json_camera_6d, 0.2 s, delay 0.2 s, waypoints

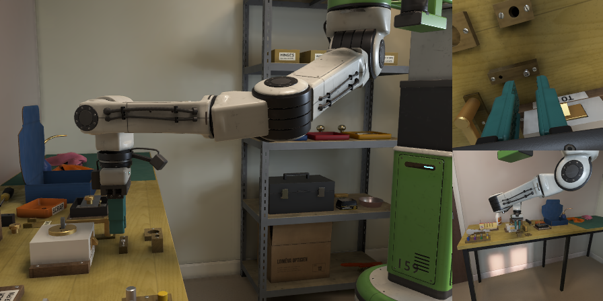R -220 152 835, 0 99 14, 15 14 -98, 22. Base. Camera 318, 1 -99 -13
{"arm": {"position": [-0.220, 0.152, 0.835], "rotation": [0.989, -0.016, 0.145, 0.146, 0.138, -0.980], "gripper": 0.022}, "base": [0.000, 0.000, 0.000]}

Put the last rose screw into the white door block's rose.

{"arm": {"position": [-0.220, 0.165, 0.837], "rotation": [0.990, -0.016, 0.143, 0.144, 0.138, -0.980], "gripper": 0.017}, "base": [0.000, 0.000, 0.000]}
